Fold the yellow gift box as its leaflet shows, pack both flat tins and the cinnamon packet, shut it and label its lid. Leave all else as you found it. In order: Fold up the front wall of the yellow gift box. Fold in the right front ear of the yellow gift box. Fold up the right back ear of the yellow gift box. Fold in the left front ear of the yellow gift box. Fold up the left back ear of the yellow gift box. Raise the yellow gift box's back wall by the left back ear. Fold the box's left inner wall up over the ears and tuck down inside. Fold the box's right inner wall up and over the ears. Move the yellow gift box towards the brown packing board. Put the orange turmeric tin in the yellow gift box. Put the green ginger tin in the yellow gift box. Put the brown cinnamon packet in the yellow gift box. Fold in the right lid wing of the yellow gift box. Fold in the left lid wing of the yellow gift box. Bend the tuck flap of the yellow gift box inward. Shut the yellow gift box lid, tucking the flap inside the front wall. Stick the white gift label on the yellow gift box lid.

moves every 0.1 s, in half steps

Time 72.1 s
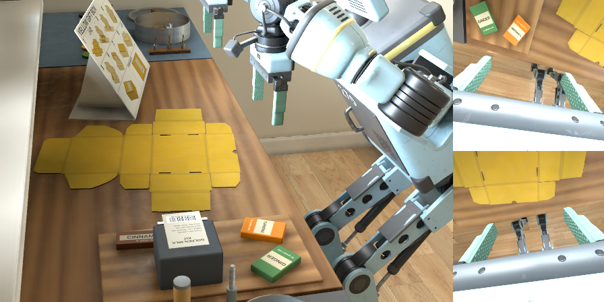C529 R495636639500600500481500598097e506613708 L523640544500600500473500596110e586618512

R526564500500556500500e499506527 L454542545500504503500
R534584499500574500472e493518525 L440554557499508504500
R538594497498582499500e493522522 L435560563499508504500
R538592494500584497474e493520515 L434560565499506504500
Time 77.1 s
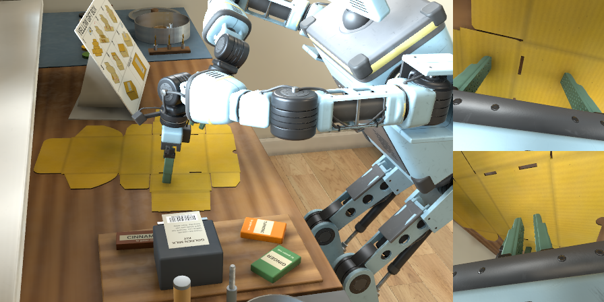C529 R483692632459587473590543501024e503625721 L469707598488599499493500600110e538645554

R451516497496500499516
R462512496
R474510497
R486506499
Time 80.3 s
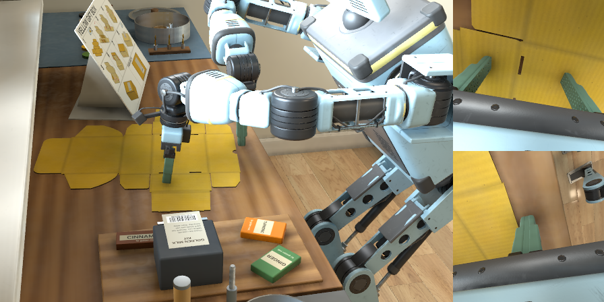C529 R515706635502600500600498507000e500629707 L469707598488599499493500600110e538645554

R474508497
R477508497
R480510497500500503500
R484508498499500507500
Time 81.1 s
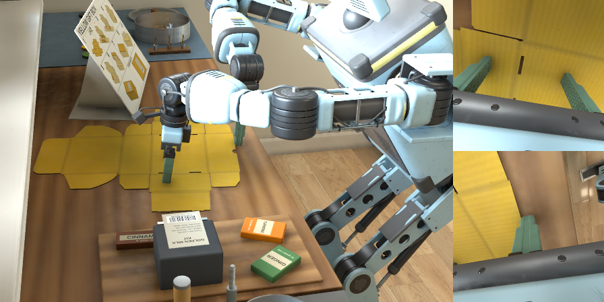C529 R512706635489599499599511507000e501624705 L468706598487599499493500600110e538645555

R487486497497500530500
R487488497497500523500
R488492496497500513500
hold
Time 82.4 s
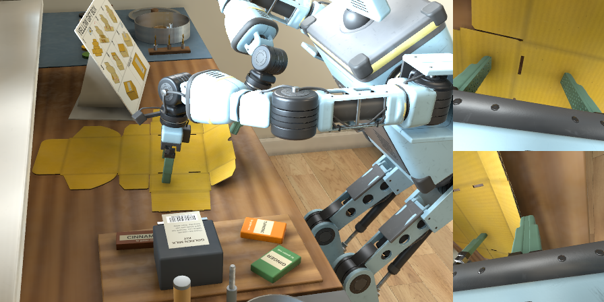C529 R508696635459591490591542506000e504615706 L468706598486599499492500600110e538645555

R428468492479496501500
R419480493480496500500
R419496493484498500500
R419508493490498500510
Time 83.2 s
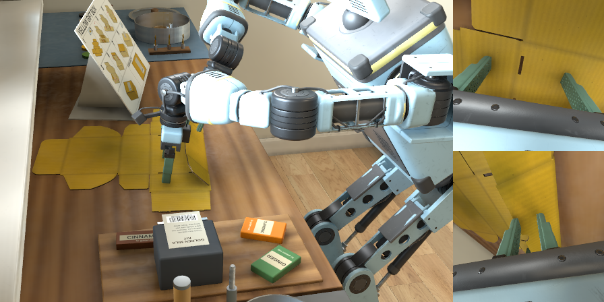C529 R481693632460587472591542502027e503622721 L468707598487599499492500600110e538645554

R453514499497500500500e496512505
R466514498
R473508499
R476506499500502503503
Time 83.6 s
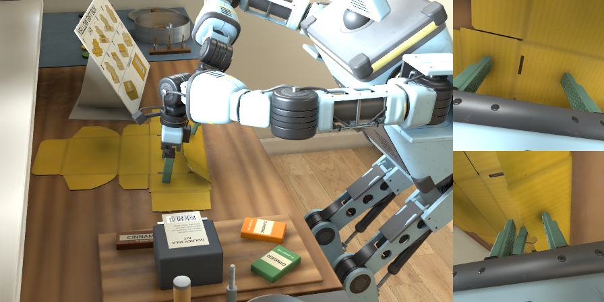C529 R475695632462588470591540502042e503624721 L468706598486599499491500600110e538645555

hold
R483504499
R493494499
R504482501502500504494
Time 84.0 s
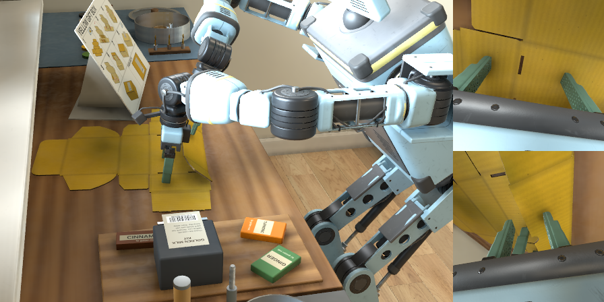C529 R475695632462588471591540502046e503624721 L468706598486599499491500600110e538645555

R524478501504500495500
R540480501504498482485
R549496503502496466500
R550508504500494454493
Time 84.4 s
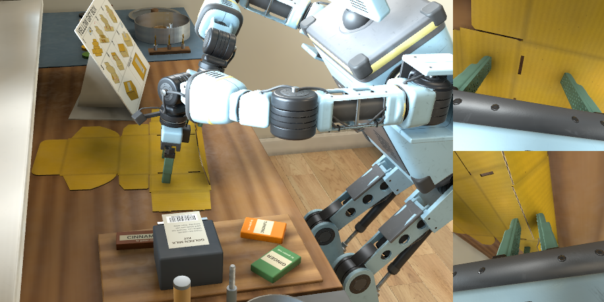C529 R483690633474592472596528504027e504622722 L468706598486599499491500600110e538645555

R544510502498492458500
R533506500498494468500
R516504500499498482500
Re501494498
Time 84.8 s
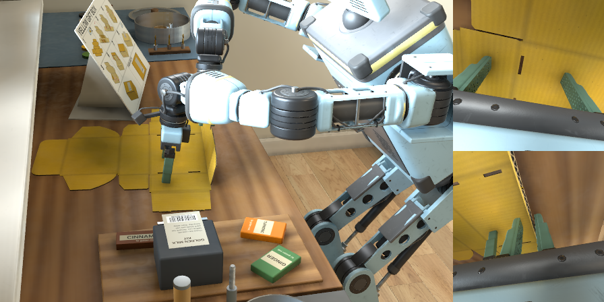C529 R491692633498596470600505508020e503626724 L468707598487599499491500600110e538645555

hold
hold
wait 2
R493504499
R491506498
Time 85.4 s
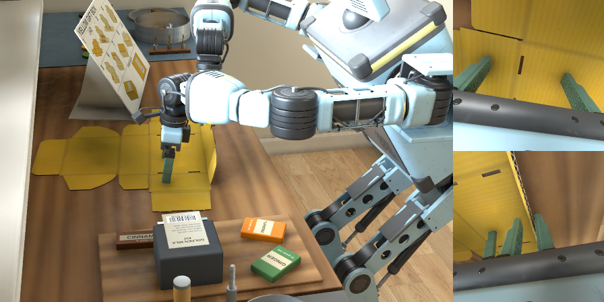C529 R491692633498595470600505508020e503625724 L468707598486599499491500600110e538645555

R493506499
hold
hold
R494502501500500500495 L502534497
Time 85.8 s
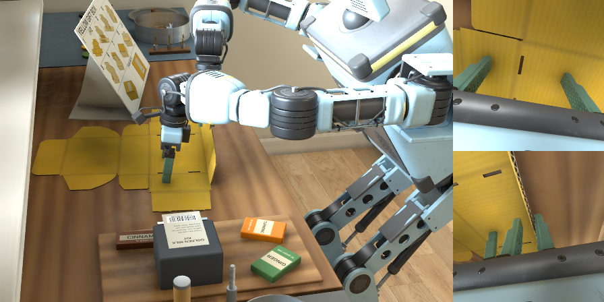C529 R491692633498595470600505508020e503626724 L468707598486599499491500600110e538645555

R494502501500498500488 L501524498495502496500
R493500502 L501510498
R493500502503498500494 L500496497497500498500
R496498502 L498486499496498499500e501484506
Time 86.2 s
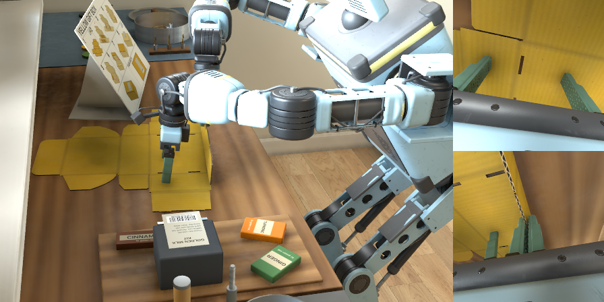C529 R490692634498596471599505509003e503626724 L468706598488599499491500600110e538645555

R500500503 L500480500497498500500e498482506
R508500503500498500500 L510486500499498502500e503486492
R515502504500496500500 L521496499500494500500
R525500504500492500500 L535500497500492500500
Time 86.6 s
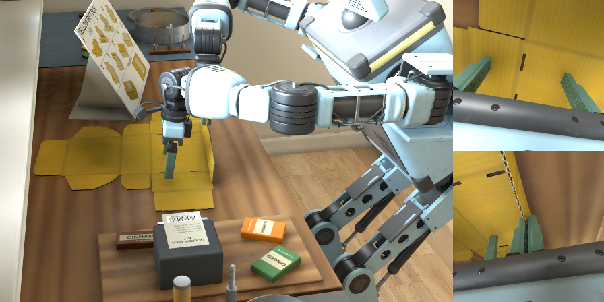C529 R491692634498596471599505511003e503625725 L470703598488599497488501599110e539642554

R534502509501488498500 L547502499500490500500
R538500510503488500500 L551500500500488500500
R535500510502488501500 L551500500501488498500
R528502507500490500500 L541500499501492498500
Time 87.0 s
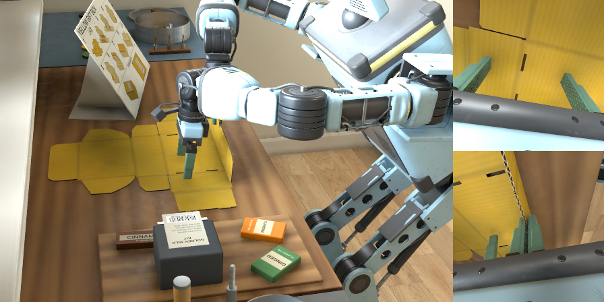C529 R499692636500596471598505519003e504625727 L481703597488599496480501598110e542641546

R519502505501494498500 L526502500500494500500
R510502503 L512506501
R504500501501500498512 L503512500e499498502
L500518500
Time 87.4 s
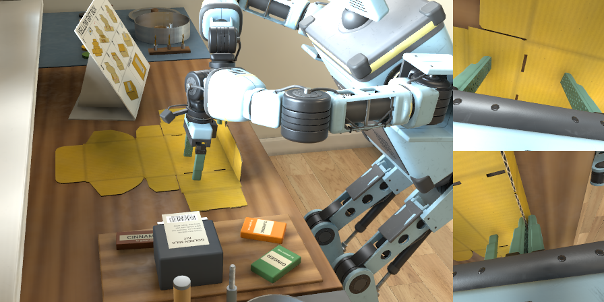C529 R501692637501596471598505522003e504625728 L484704597488599496477501597110e543641544

R500500500500498500525 L500522500
L500520500
R498502499500500500500 L500520500
hold
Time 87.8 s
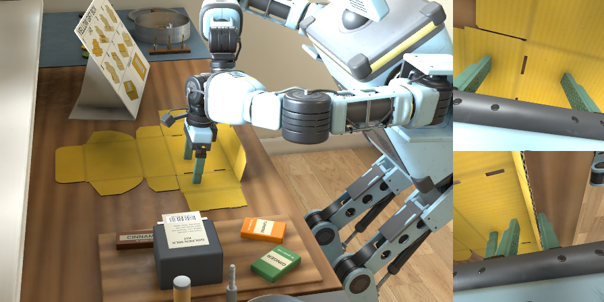C529 R502692637502596471597505522030e504625728 L484706597487599497477500597110e544642544

hold
L500520500497500498500
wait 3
R499500502
hold
R500500500
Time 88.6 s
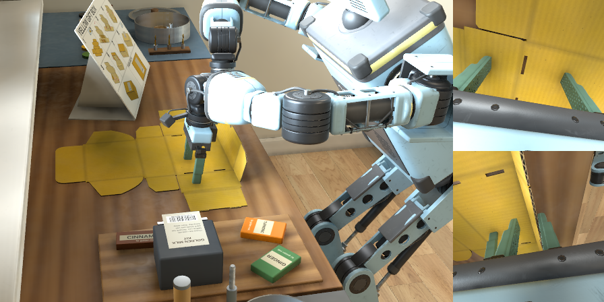C529 R502692637501596471597505522030e504625728 L484706597488599497477500597110e543642544

hold
hold
hold
R492500519502500501506
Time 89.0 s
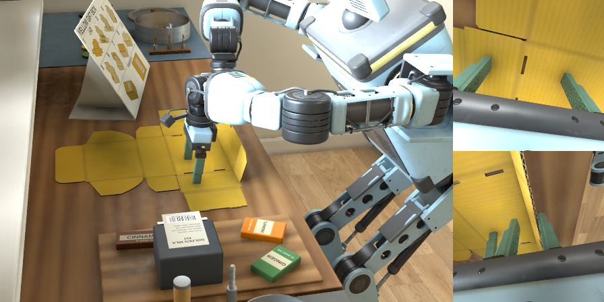C529 R502692637501596471597505522030e504625728 L484706597488599497477500597110e543642544

R485500544503502505516
R476502573505502507500e523500559
R473504593509502507506e532498573
R474504601512502504500e535506576
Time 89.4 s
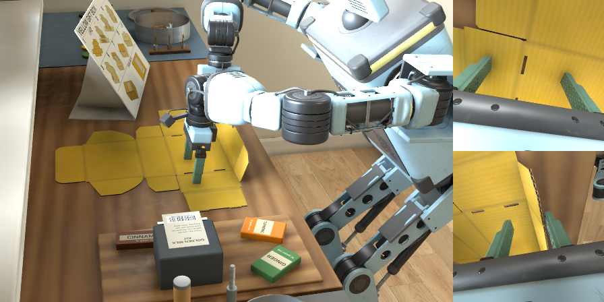C529 R497692654496597476597509521050e509625740 L484706597488599497477500597110e543642544

R477506604513500500504e537510572
R481508602514500498500
R490508594514500498503
R521514570511500499500
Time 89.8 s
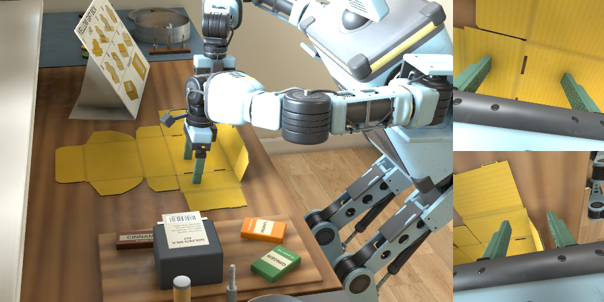C529 R495693675497599485597506522057e517628755 L484706597488599497477500597110e543642544

R558520543508500499503e523528536
R576522519506500502500e514526524
R576524501502500504500e505510507
R546522467501500506500
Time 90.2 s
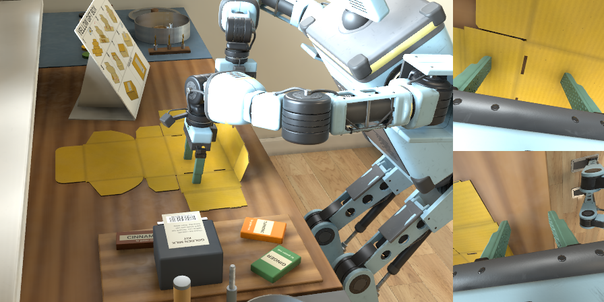C529 R509697679495599489597508522060e521633761 L484706597488599497477500597110e543642544

R514520440499500504500
R480516438494500501500
R456510453490500500500
R442504464488500499500
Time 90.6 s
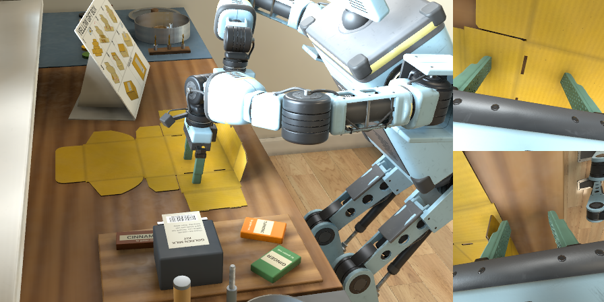C529 R507701667493599485597510521060e513632751 L484706597488599497477500597110e543642544

R437502463488500496496e488500480
R446500455493498492500e478496463
R461500449498498493491
R475500445499500492500
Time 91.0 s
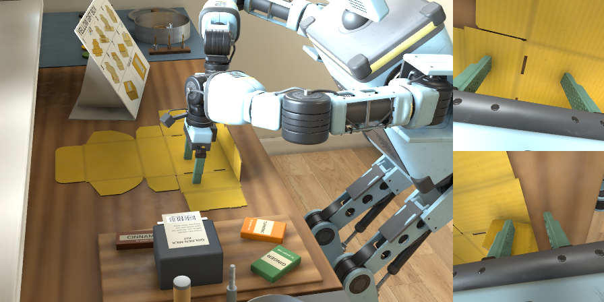C529 R496700658497598480597507521047e509632743 L484706597488599497477500597110e543642544

R488500447502500491486
R495496451502498491500
R506496457501498493481
R512494461
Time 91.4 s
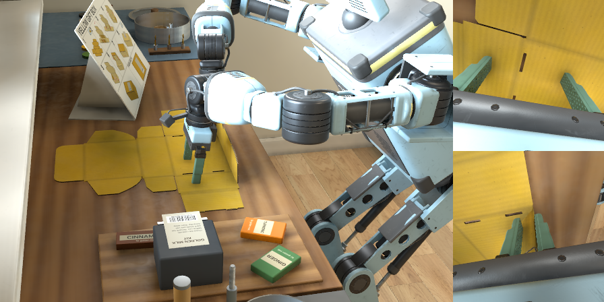C529 R496700648505598482597500522021e504632733 L484706597487599497477500597109e544642543

R513492467499500502487
R512494479
R507494485497500500500 L503520502
R505494487e501490496
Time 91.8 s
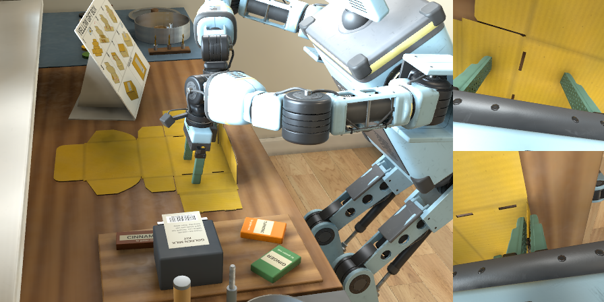C529 R499699644505598483598499522008e503631729 L484706597487599497478500597109e544642543

hold
hold
R498496493497500500508
R494494495
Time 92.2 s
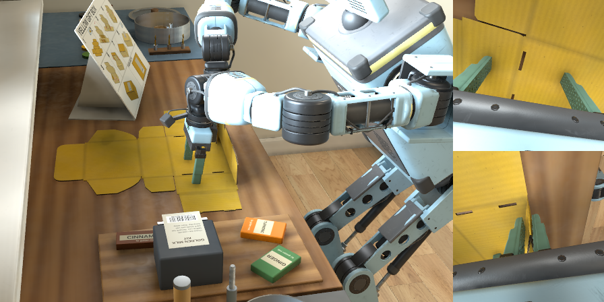C529 R499699643504598482598499522016e503630728 L484706597488599497478500598109e544642543

R488496503497498500522
R479496514
R474496523500500500520
R471494533
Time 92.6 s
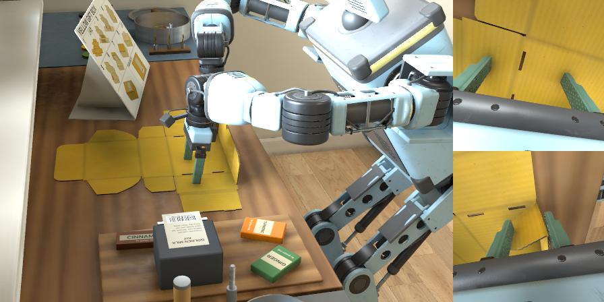C529 R495698646504598481597500522049e504631731 L484706597488599497478500597109e544642543

R470492545500500500509
R466490557502500501500
R463488563506498502497
R457490555510484503500e511494521
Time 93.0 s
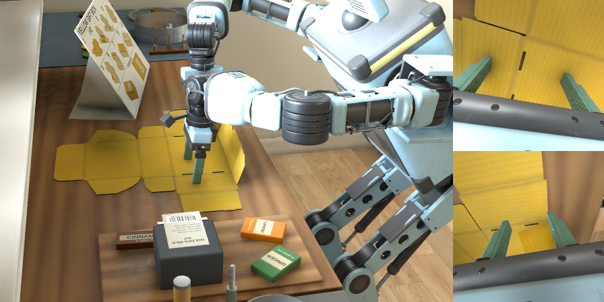C529 R487695659503599484597501524055e507632740 L484706597488599497478500597109e544642543

R452492541513468505485e503486500
R457496519511446509500
R463500502508426509488
R464504497507416508500
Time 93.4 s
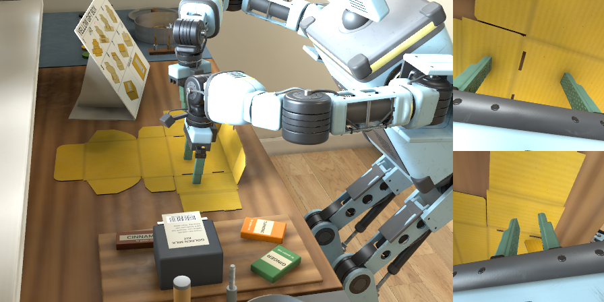C529 R479694663502600493576503564030e506631738 L484706597488599497478500597109e544642543

R460504499507414508488
R456504504505414507500e492502481
R453502509506414505490
R447502512506416505500
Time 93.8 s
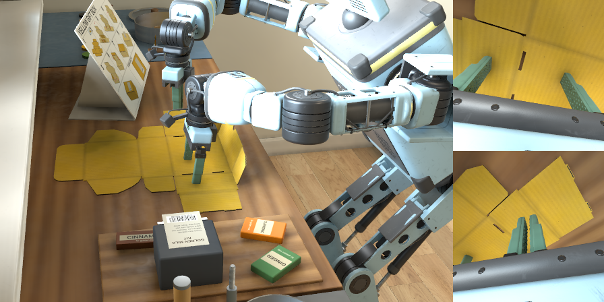C529 R471694664501600498530502595006e504632733 L484706597488599497478500597109e544642543

R442506513506420502494
R435510505504434501500
R431516497504454501500
R435526489503476500500
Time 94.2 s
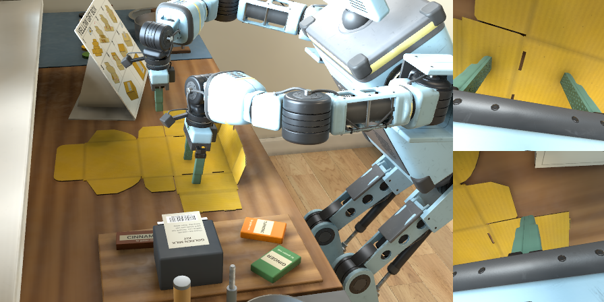C529 R455697665500600502480498598000e501636726 L484706597488599497478500597109e544642543

R441534484
R464536487
R488528496500500503500
R497516500
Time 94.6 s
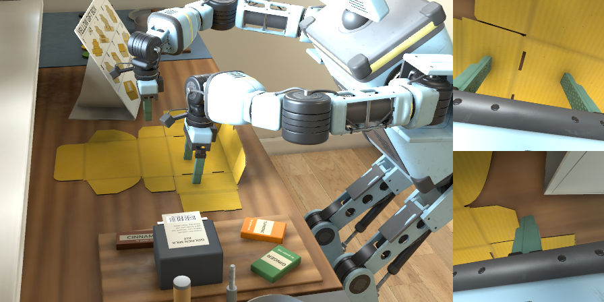C529 R450703663500600502478498598000e499640719 L484706597488599497478500597109e544642543

hold
hold
hold
R502504501500502500500 L500522503
R506506502500506500500e502494507 L500524503
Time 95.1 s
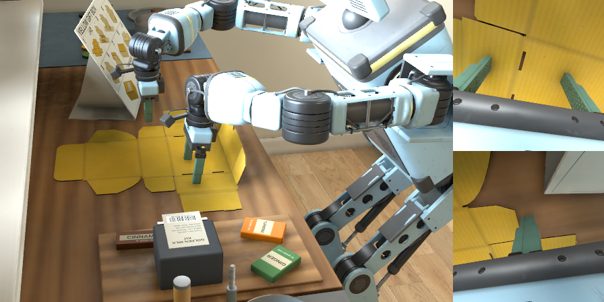C529 R450704663499600502479497598000e499640720 L484706597488599497478500597109e544642543

R510514500498508499500e501496506 L500528503
R510518497498508499500 L500534503
R505516494 L500536503
R501512488 L500538503
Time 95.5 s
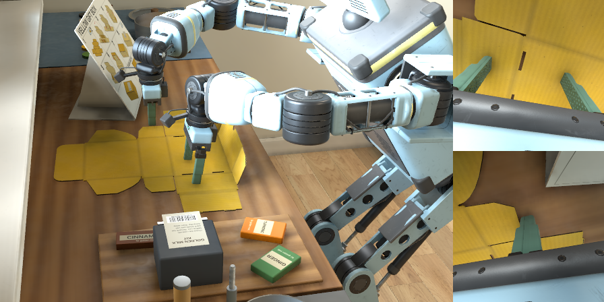C529 R452706662499600502484498599000e500640720 L484706597487599497478500597109e544642543

R500508487 L500540503
R499504489
R498500493491500498500
R498494493480500497500
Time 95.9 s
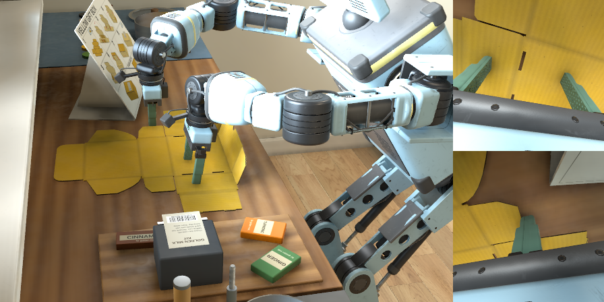C529 R453706661500600498484502599000e499640720 L484706597487599497478500597109e544642543

R498486493468502492500
R497480490459504491500
R500474487459508491500
R499468482465516490500
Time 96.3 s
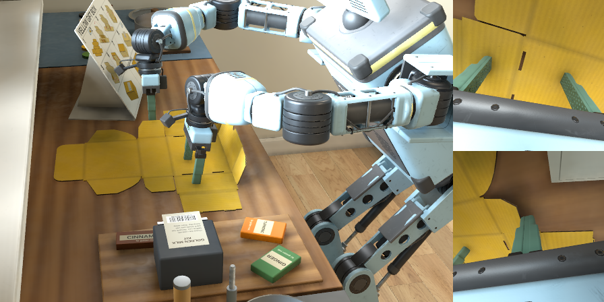C529 R453701660505596471490529595000e502644730 L484706597487599497478500597109e544642543

R503462470479524488500
R506460457490530487500
R510470439497534485500
R511488427501536486500
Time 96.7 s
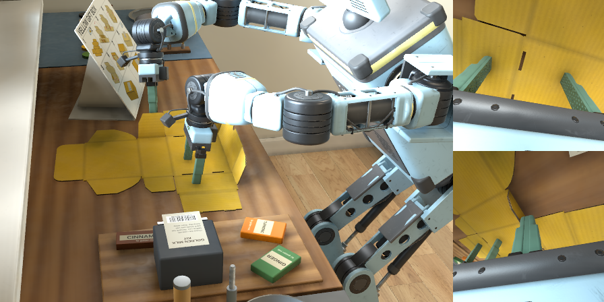C529 R454692653506593463511536593000e502642730 L484706597487599497478500597109e544642543

R512510423504534485500e488486447
R510530426504532485510
R503534431501524488500
R496528441499516494526
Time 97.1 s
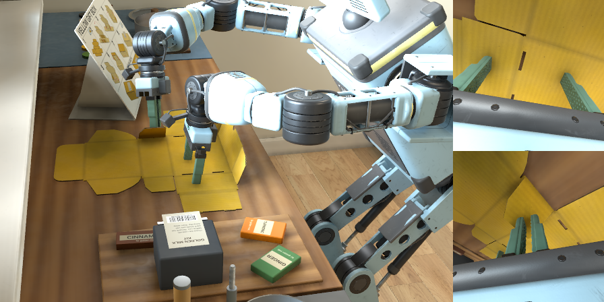C529 R457696635507593464536532588017e499641718 L484706597487599497478500597109e544642543

R492528448500510497500
R491532457501504498512
R491530470
R492522481500500500504
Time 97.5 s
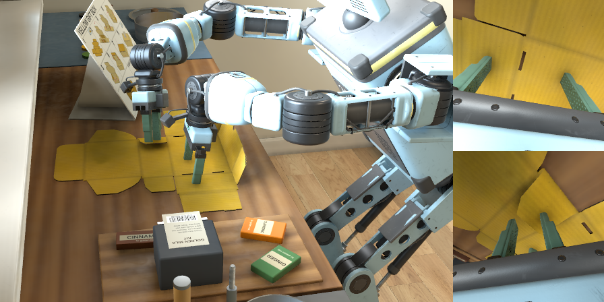C529 R456701627506593464539531587040e498644709 L484706597487599497478500597109e544642544

R492514491
R494504495
R493492499
R492478507499498502504
